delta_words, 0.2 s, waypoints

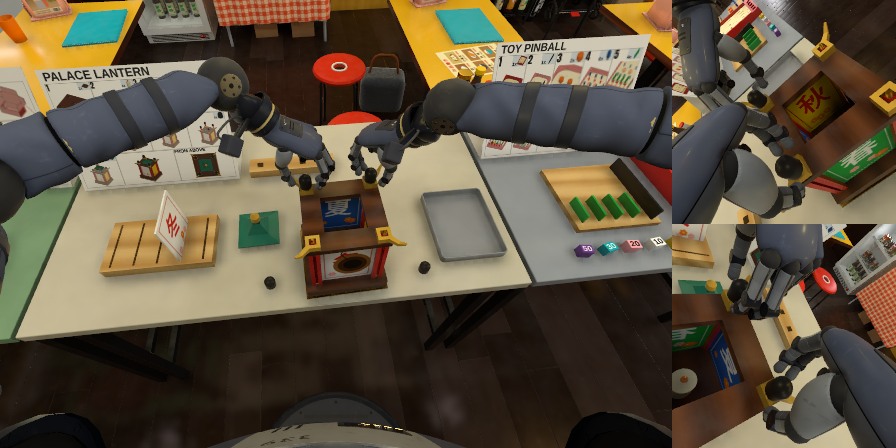R 71 474 438, 1 100 -1, -74 1 67, 37, tips 15 21 124, 24 73 125, 6 73 125, -10 41 65, -22 40 59. L -60 473 420, 0 100 0, -100 0 -3, 37, tips 15 -21 124, 24 -73 125, 7 -73 125, -10 -40 65, -21 -39 59. Base. Head 0 56. Camera 692, 0 83 56, 100 0 0

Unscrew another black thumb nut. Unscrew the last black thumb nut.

R left 1 down 1 cw 19 close 1t500500500i500500500m500499500r500499500l501500501 L away 1 cw 19t500500500i500500500m500500500r500500501l500500500 B500500500
